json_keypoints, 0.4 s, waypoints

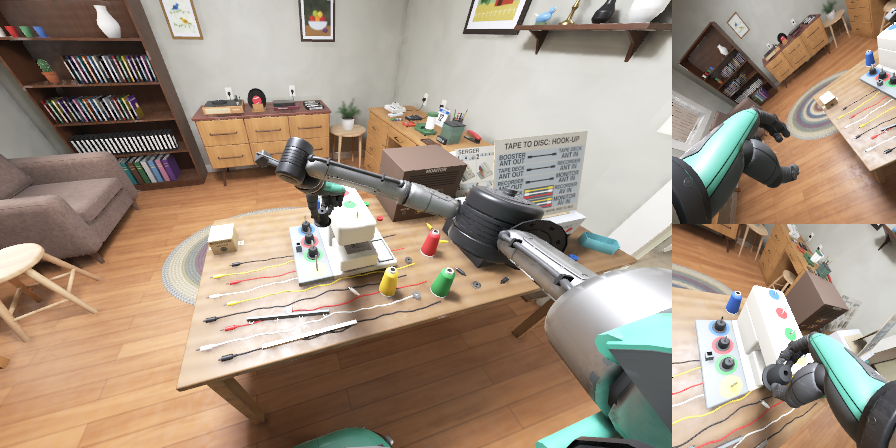R 565 -117 290, 1 0 -100, 71 -71 1, 26, tips 16 25 124, 24 66 125, 6 67 125, -10 43 56, -22 42 51. L 319 402 544, 13 0 -99, -99 0 -13, 44, tips 15 -17 124, 24 -76 125, 6 -76 125, -10 -40 66, -22 -39 59. Base. Head -15 38. Camera 104 -23 657, 73 -21 -65, -27 -96 1
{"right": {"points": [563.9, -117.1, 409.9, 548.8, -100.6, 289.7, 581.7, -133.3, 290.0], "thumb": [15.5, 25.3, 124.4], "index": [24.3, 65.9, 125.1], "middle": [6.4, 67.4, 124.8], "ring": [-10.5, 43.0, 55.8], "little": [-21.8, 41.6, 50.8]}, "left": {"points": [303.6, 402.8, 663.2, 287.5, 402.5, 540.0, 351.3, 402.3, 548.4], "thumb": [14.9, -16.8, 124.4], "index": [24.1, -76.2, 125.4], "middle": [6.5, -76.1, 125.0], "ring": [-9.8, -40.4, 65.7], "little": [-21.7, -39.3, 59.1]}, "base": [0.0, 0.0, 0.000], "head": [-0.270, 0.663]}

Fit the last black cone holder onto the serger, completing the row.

{"right": {"points": [582.0, -94.7, 362.0, 574.4, -82.9, 241.8, 594.3, -107.9, 242.3], "thumb": [17.2, 41.5, 120.4], "index": [22.5, 55.4, 121.8], "middle": [6.3, 61.0, 122.7], "ring": [-10.7, 43.4, 55.6], "little": [-21.2, 41.1, 51.3]}, "left": {"points": [303.4, 402.5, 663.5, 287.4, 402.1, 540.4, 351.0, 401.9, 548.8], "thumb": [14.9, -17.0, 124.4], "middle": [6.5, -76.2, 125.0], "ring": [-9.8, -40.3, 65.3], "little": [-21.4, -39.3, 58.8]}, "base": [0.1, 0.0, 0.000]}
